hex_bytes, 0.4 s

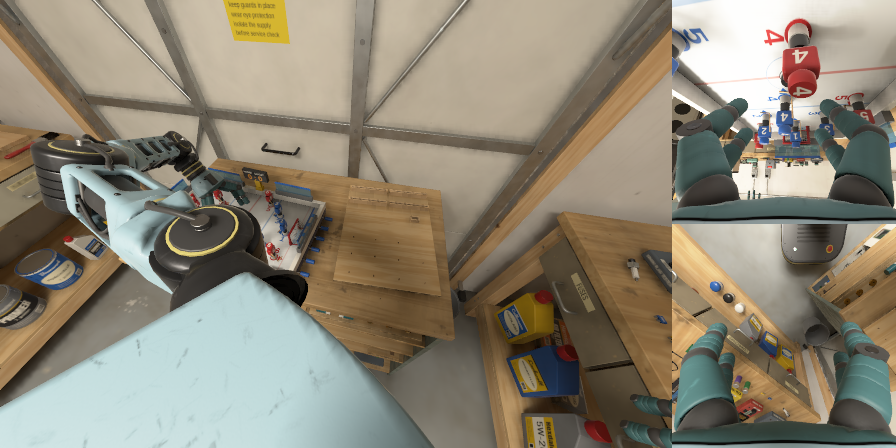R 367 314 -58, 0 100 0, -60 0 80, 112, tips 19 -66 131, 19 66 131, -19 66 131, -19 -66 131. L -319 507 480, 52 82 -24, 42 0 91, 72, tips 18 44 131, 19 -44 131, -19 -44 131, -19 44 131. Base. Head 53 50. Camera 603, 0 77 64, 100 0 0

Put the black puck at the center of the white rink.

8057FE7FF80080080000080080080080080080080080080080080080078268F32A7DFC0080A5A0800800800800800800800800800800800800800800800800800
